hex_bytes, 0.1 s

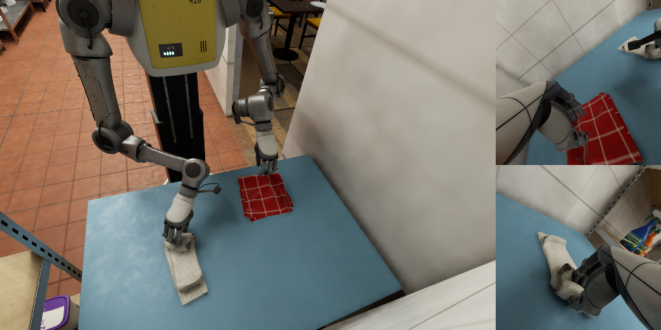R -152 778 347, -9 97 -22, -35 -24 -91, 24, tips 15 29 134, 25 69 135, 6 70 135, -11 67 132. L 115 669 581, 0 100 0, -35 0 94, 28, tips 15 -28 134, 25 -73 136, 7 -73 135, -11 -73 132. Base. Camera 1642, 7 75 66, 100 -10 0

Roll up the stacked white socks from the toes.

7FE8098037BC80A7F5D6B8048168018017ED8048007F08008007E9800800800800800800800B91800800800800800800800800800800800800800800800
